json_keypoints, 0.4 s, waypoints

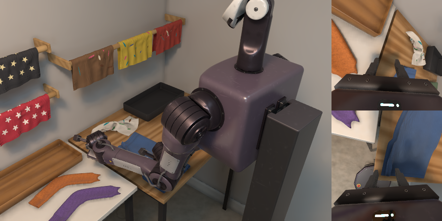R 323 84 871, 27 -16 -95, 40 -88 26, 48. L 631 188 878, 55 -29 -79, 36 -77 53, 46. Base. Camera -372 717 1822, 61 -58 -54, -67 -74 3
{"right": {"points": [291.3, 104.2, 985.4, 309.7, 114.2, 862.5, 336.9, 54.8, 880.4]}, "left": {"points": [565.7, 222.8, 972.7, 643.0, 162.5, 895.9, 619.3, 213.3, 860.7]}, "base": [0.0, 0.0, 0.000]}

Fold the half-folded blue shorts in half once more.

{"right": {"points": [290.7, 106.1, 984.8, 310.0, 114.4, 861.9, 337.0, 55.2, 880.8]}, "left": {"points": [565.5, 224.0, 972.1, 643.0, 163.4, 895.8, 619.5, 214.0, 860.3]}, "base": [26.8, -58.6, 0.206]}
